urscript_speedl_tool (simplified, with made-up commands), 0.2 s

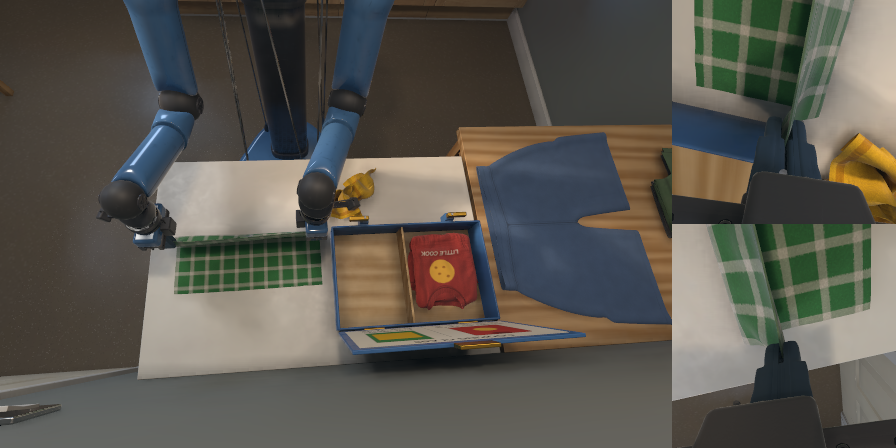R -357 849 223, 1 99 -11, 6 -11 -99, 2. L 8 847 253, 1 99 -10, -7 10 99, 6. Base. Camera 947, 7 95 31, 100 -7 0

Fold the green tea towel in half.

right: speedl(in_tool([0.000, 0.089, 0.051, 0.24, -0.01, 0.00]), a=5)
right: rq_move(255)
left: speedl(in_tool([0.003, -0.084, 0.049, -0.23, -0.01, 0.00]), a=5)
left: rq_move(246)
set_base([0.000, 0.000, 0.00])
